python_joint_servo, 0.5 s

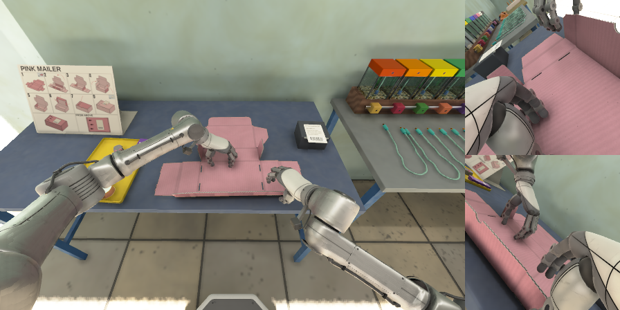R joints 3 41 -42 136 -2 -58 40, 486 -149 61, 31 15 -94, 85 40 35, 53, tips 13 16 134, 25 86 135, 6 86 135, -11 86 131. L joints 48 33 -51 91 77 -63 -33, 634 45 19, 1 -1 -100, -8 100 -1, 55, tips 13 -15 134, 25 -86 136, 6 -86 135, -11 -86 131. Torso joints 733. Base. Head 0 48. Camera 131 -1 631, 67 0 -74, 0 -100 0
right.servo_j([0.057, 0.712, -0.739, 2.370, -0.027, -1.017, 0.701])
right.gripper.move(0.053)
right.move_thumb(0.013, 0.016, 0.134)
right.move_index(0.025, 0.086, 0.135)
right.move_middle(0.006, 0.086, 0.135)
right.move_ring(-0.011, 0.086, 0.131)
left.servo_j([0.838, 0.571, -0.890, 1.595, 1.340, -1.106, -0.582])
left.gripper.move(0.055)
left.move_thumb(0.013, -0.015, 0.134)
left.move_index(0.025, -0.086, 0.136)
left.move_middle(0.006, -0.086, 0.135)
left.move_ring(-0.011, -0.086, 0.131)
torso.move(0.733)
base.move(0.000, 0.000, 0.000)
head.move(0.000, 0.837)

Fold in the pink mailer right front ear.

right.servo_j([0.061, 0.710, -0.739, 2.362, -0.025, -1.014, 0.700])
right.move_index(0.025, 0.085, 0.135)
left.servo_j([0.830, 0.566, -0.898, 1.583, 1.330, -1.099, -0.587])
left.gripper.move(0.040)
left.move_thumb(0.014, -0.020, 0.134)
left.move_index(0.024, -0.084, 0.136)
base.move(0.000, 0.000, 0.001)
head.move(0.003, 0.836)
